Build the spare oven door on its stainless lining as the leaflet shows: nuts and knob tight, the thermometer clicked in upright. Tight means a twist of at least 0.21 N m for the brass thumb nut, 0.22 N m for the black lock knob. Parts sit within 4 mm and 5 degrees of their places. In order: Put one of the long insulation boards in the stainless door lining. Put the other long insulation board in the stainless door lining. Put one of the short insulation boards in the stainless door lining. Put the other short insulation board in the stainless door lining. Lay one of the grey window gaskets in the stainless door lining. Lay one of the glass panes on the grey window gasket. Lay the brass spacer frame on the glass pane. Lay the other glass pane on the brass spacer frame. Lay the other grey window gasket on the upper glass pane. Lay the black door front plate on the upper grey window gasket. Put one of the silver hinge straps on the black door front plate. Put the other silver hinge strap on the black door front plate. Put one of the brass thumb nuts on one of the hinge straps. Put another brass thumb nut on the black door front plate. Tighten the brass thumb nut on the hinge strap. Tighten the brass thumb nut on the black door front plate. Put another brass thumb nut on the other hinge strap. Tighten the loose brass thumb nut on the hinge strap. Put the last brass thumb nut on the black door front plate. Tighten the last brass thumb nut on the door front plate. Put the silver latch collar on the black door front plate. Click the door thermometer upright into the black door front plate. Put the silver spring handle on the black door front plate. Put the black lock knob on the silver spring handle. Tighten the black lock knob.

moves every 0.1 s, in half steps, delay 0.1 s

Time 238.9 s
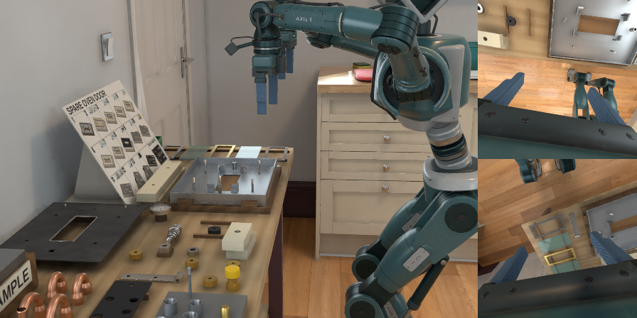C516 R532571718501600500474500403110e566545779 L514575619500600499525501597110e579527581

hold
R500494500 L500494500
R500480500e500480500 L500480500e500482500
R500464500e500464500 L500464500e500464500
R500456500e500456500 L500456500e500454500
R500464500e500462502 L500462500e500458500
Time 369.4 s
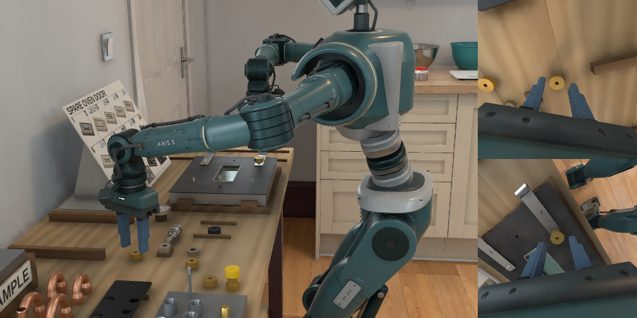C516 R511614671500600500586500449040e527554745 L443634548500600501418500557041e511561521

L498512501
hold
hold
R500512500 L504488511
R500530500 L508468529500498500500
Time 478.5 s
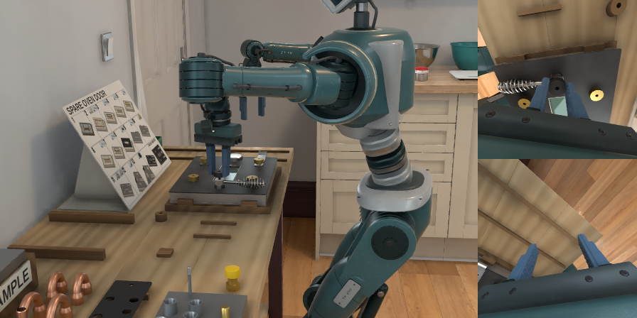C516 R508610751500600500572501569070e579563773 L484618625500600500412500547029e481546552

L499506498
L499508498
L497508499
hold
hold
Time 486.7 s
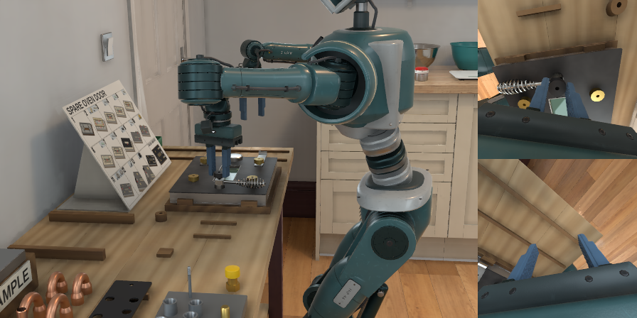C516 R508610751500600499572501569070e579563773 L484619625500600499412500548029e480547553

L514506493
L516508492
L514508491
L512508492
L509508495
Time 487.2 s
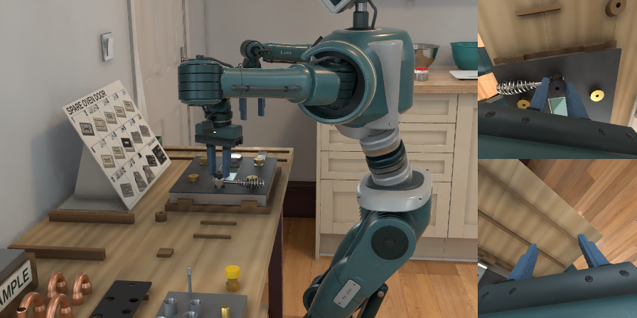C516 R507610751500600499572501569070e579563773 L484619625499600500412499548029e480547552

L503508497
L500508500
L498508501
L496508501
hold
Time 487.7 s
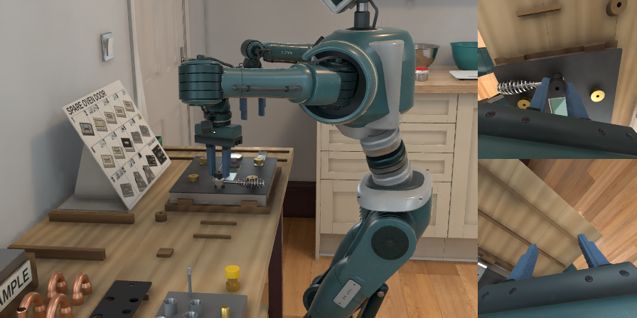C516 R508610751500600500572501569070e579563773 L484619625500600499412500548029e480547553

L496506501
L498506501
L497506499
hold
L495506498
hold
L496506495
L493506492
L491506493
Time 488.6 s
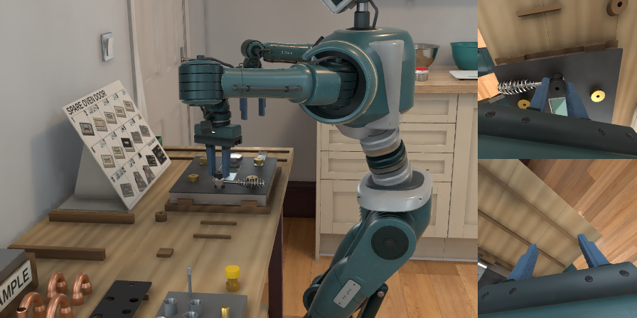C516 R508610751500600499572501569070e579563773 L484619625501600499412501548029e480547552

L490506491
hold
L493508492
L495508493
L499508496
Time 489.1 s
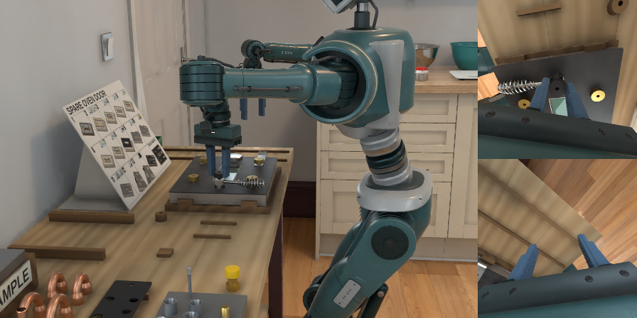C516 R508610751499600499572501569070e579563773 L484619625501600500412501548029e481548552

L502508499
L504506501
L505506502
hold
hold
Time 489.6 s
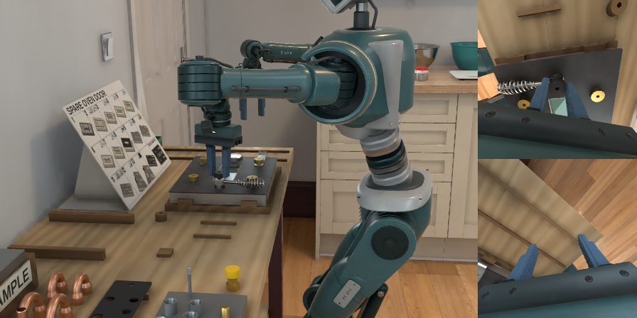C516 R507610751500600500572501569070e579563773 L484619625500600499412500548029e480547553

L503506501
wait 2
L501506502
L499506503
L496506501
hold
L493506505
L491506505
L487506505
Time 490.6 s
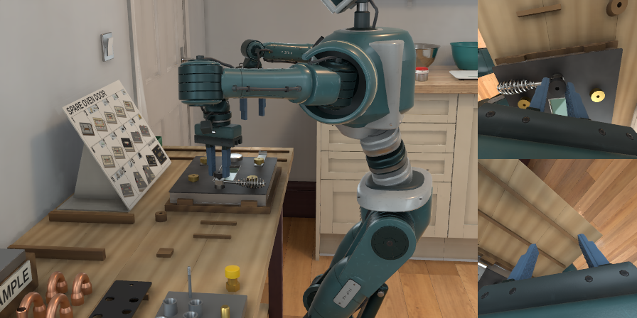C516 R508610751500600500572501569070e579563773 L484619625500600499412501548029e480547553

L486506507
L487506505
L491504503
L494504502
L499504498
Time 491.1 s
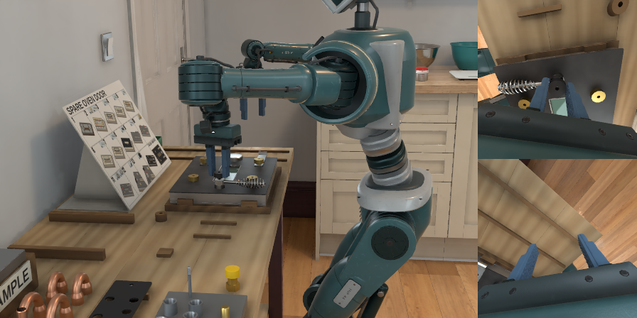C516 R508610751499600500572501569070e579563773 L484619625502600498412502548029e480548553

L501504497503502503500
L503506497
L505506496
hold
L506506498
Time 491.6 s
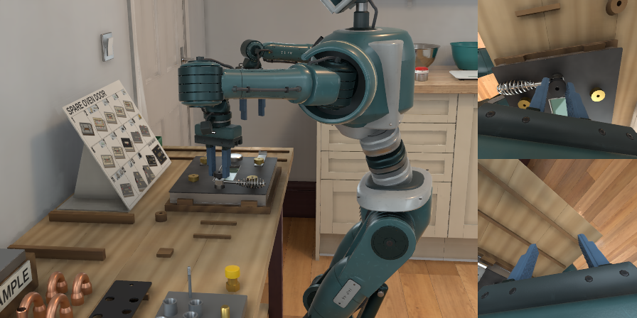C516 R508610751500600499572501569070e579563773 L484619625500600500413500549029e480548552

L504506499
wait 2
L504508501
L503508503
L504506505
L505506507499500498500
L505506509
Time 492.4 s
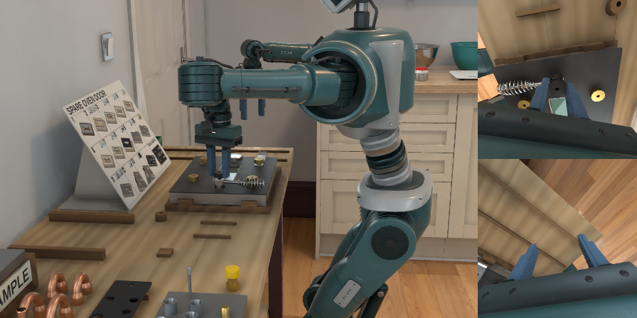C516 R508610751500600500572501569070e579563773 L484619625500600499413500549029e480548553

L504506511
L505506513
L503506509
L502504506
L503504501504502499500
